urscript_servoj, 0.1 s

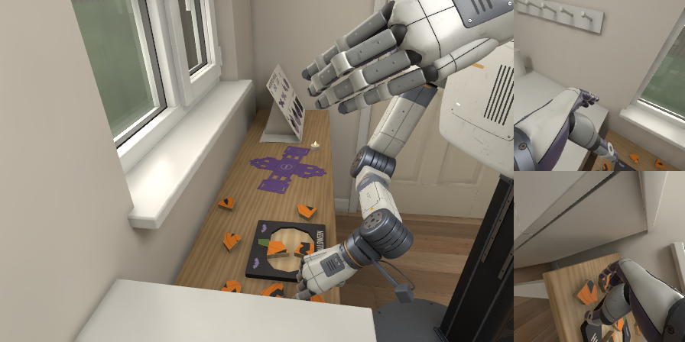R joints 25 -1 -67 89 -21 -92 41, 463 59 762, 12 -39 -91, 97 25 2, 48, tips 15 4 124, 15 90 126, 7 43 74, -10 41 66, -21 39 60. L joints 74 58 -30 136 67 -90 106, 473 170 1268, 38 -66 -65, -89 -44 -8, 96, tips 15 12 123, 21 -106 124, 4 -106 125, -13 -107 122, -28 -104 102. Torso joints 710. Base. Camera 627 504 1355, -11 -85 -51, -99 15 -5
servoj([0.4334, -0.0233, -1.1617, 1.5616, -0.3686, -1.6050, 0.7233]) # right
rq_move(127) # right
set_thumb([0.015, 0.004, 0.124]) # right
set_index([0.015, 0.090, 0.126]) # right
set_middle([0.007, 0.043, 0.074]) # right
set_ring([-0.010, 0.041, 0.066]) # right
set_little([-0.021, 0.039, 0.060]) # right
servoj([1.2869, 1.0103, -0.5257, 2.3678, 1.1630, -1.5719, 1.8544]) # left
rq_move(0) # left
set_thumb([0.015, 0.012, 0.123]) # left
set_index([0.021, -0.106, 0.124]) # left
set_middle([0.004, -0.106, 0.125]) # left
set_ring([-0.013, -0.107, 0.122]) # left
set_little([-0.028, -0.104, 0.102]) # left
set_torso([0.710])
set_base([0.000, 0.000, 0.0000])

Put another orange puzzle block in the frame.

set_thumb([0.014, 0.004, 0.124]) # right
set_index([0.015, 0.091, 0.126]) # right
set_middle([0.007, 0.043, 0.073]) # right
set_ring([-0.010, 0.041, 0.065]) # right
set_little([-0.021, 0.039, 0.059]) # right
set_base([0.000, 0.000, -0.0001])
